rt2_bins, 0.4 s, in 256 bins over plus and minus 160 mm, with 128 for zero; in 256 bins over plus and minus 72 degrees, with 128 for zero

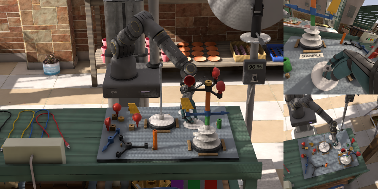R 533 326 897, 32 38 -87, 77 -64 1, 19, tips 13 21 105, 18 53 106, 3 51 106. Base. Camera 2282 200 1891, -89 -4 -45, -3 100 -3

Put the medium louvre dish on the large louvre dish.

0 128 129 136 128 128 128 249 128 138 127 128 122 127 129 129 128 128 128 128
